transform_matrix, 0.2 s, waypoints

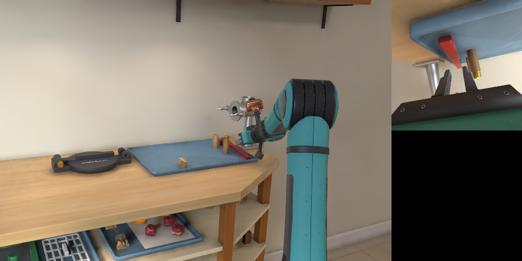R 746 -568 62, 84 -23 -49, 27 96 0, 28. Camera -286 674 530, 70 -66 -26, -68 -73 4
matrix: -0.468 0.266 0.843 0.746 0.131 0.964 -0.232 -0.568 -0.874 0.002 -0.486 0.062; gripper: 0.028

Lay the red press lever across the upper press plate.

matrix: -0.472 0.275 0.838 0.748 0.142 0.961 -0.235 -0.567 -0.870 0.008 -0.493 0.041
